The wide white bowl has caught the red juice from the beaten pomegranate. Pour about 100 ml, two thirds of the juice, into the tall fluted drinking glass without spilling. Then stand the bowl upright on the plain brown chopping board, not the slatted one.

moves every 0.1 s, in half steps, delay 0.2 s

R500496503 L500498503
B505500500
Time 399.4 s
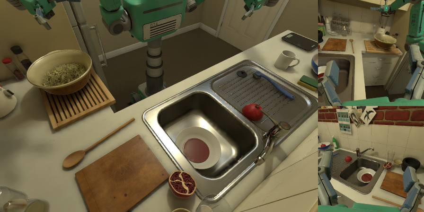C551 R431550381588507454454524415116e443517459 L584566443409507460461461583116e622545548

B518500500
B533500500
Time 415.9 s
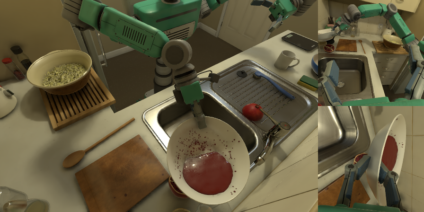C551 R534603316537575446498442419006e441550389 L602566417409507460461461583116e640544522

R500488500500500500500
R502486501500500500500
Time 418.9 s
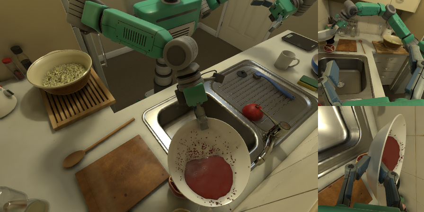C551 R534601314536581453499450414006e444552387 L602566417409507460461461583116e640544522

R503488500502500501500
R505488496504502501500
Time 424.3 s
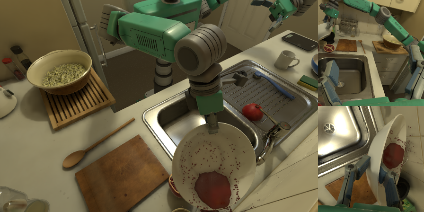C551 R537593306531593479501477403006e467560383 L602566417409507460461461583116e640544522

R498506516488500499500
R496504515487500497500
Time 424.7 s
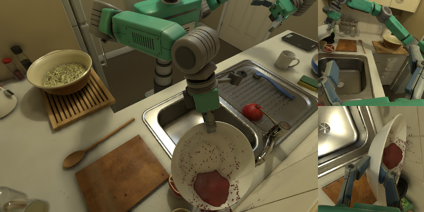C551 R536595308532591472500471404006e460557383 L602566417409507460461461583116e640544522

hold
R500494507
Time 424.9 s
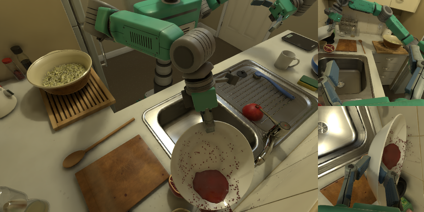C551 R536596309532590470500468405006e456556384 L602566417409507460461461583116e640544522

hold
hold
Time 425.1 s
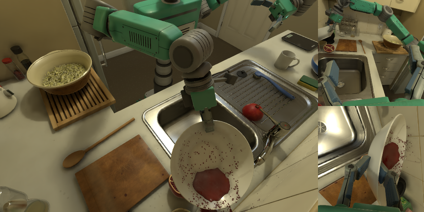C551 R536596310533589468500466406006e455556384 L602566417409507460461461583116e640544522

R500496507493500500500
R500500510488500499500
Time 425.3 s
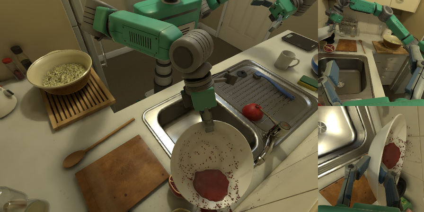C551 R536597310533589468500466406006e455556384 L602566417409507460461461583116e640544522

R496506515484500498500
R497510520480500497500
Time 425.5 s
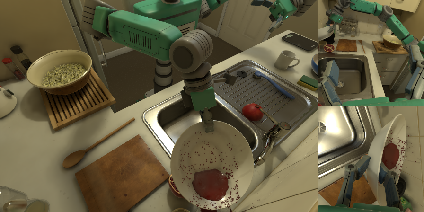C551 R536597310533588466500464407006e454556384 L602566417409507460461461583116e640544522

R496508528475500496500
R493506532472500496500
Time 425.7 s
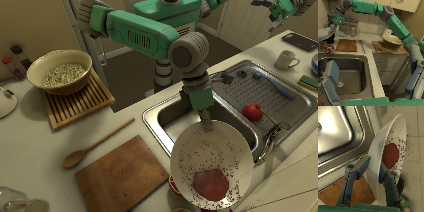C551 R536599311534586461499459409006e451555385 L602566417409507460461461583116e640544522

R478506531472502496500e467474523
R462510526474502498500e463476525
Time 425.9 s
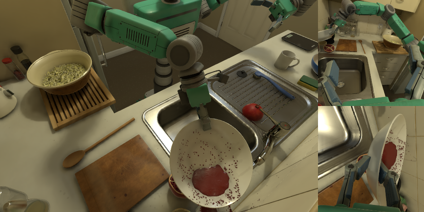C551 R536601314535581453498451413006e447553386 L602566417409507460461461583116e640544522

R440514519476506499500e452484523
R422518516478508499500e443492522
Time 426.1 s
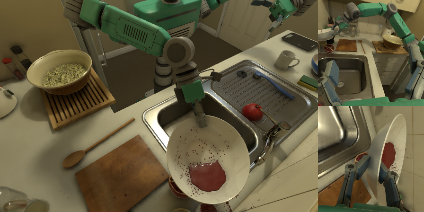C551 R533602316535576445497442418006e442550389 L602566417409507460461461583116e640544522

R412518513480510500500
R410520509480512500500
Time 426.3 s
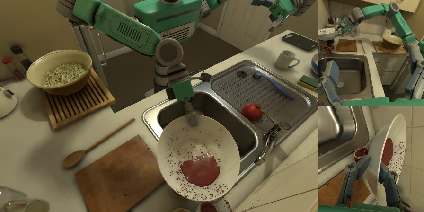C551 R526605318534571438495436424006e436548392 L602566417409507460461461583116e640544522

R412522506482512501500
R415526503483514499500
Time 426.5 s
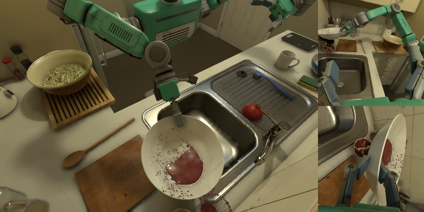C551 R516607319532566432491431428006e429547395 L602566417409507460461461583116e640544522

R418530502483514499500
R419534501484516501500
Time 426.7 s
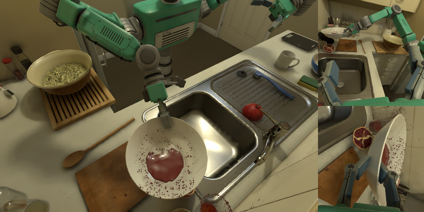C551 R507611319529562427488427433006e421550397 L602566417409507460461461583116e640544522

R423538499487518500500
R426544498490518500500e456556494
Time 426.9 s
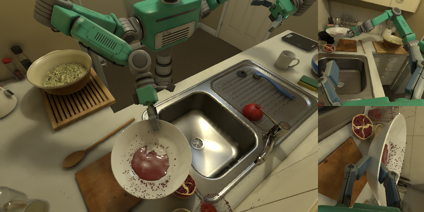C551 R498615319525558422484423438006e414554398 L602566417409507460461461583116e640544522

R436556498492518501500e467554490
R447564497496518502500e488546483
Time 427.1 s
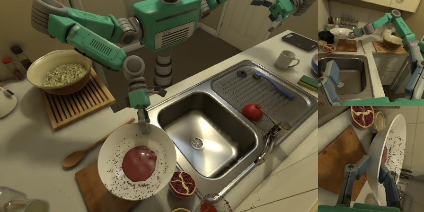C551 R489620319519555419479421442006e408560398 L601566417409507460461461583116e640544522

R463570499499516502500e505538476
R480568500497514500500e516530472
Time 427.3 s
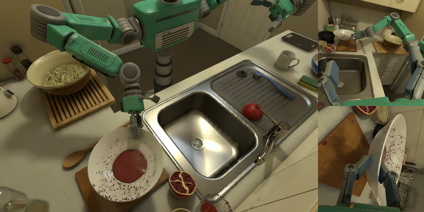C551 R482627318514553417475420445006e403566397 L601566417409507460461461583116e640544522

R492556501496510502500e524522473
R498542503
